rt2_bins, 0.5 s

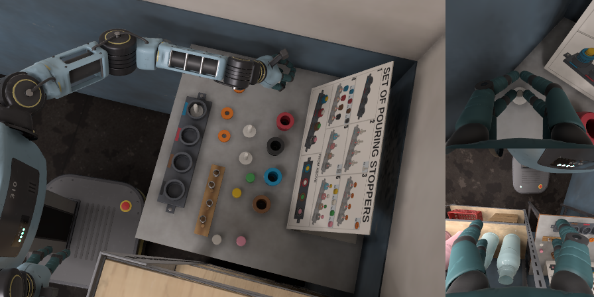R 234 -133 348, 0 0 -100, 0 100 0, 112, tips 19 -66 131, 19 66 131, -19 66 131, -19 -66 131. L 657 518 60, 58 40 -71, 57 -82 0, 0, tips 19 8 132, 19 -8 132, -19 -13 132, -19 13 131. Base. Camera 573 -37 1295, -5 24 -97, 99 16 -1

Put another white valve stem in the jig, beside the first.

0 128 128 128 128 128 128 0 128 128 128 128 128 128 128 128 128 128 128 128 85 87 142 129 127 67 255 128 128 126 128 130 126 128 130 126 128 127 126 128 128 128
